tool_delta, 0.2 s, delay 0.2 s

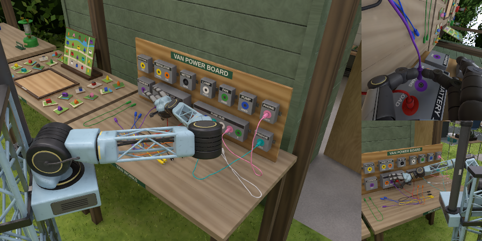R -128 881 1510, -44 40 81, -33 -90 27, 6, tips 0 -20 159, 30 93 177, 0 9 162, -30 92 177. Base. Camera 985, 0 54 84, 100 -1 0

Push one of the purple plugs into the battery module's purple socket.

R497502499500501500494t500514492i500502499m500479486r500502499 B500500500
